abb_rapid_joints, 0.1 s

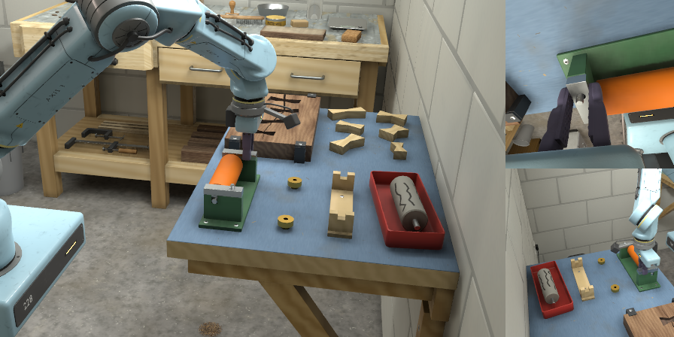R joints 0 43 51 94 -57 72 -138, 514 282 73, 0 0 -100, -1 -100 0, 19. Torso joints 460. Camera 683 -867 571, -12 90 -42, 99 15 3
MoveAbsJ [0.2,42.5,51.0,94.3,-56.5,72.0,-137.8], vmax, fine, tool0;
g_MoveTo 18.7;
Set_torso [459.7];

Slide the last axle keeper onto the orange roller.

g_MoveTo 30.9;
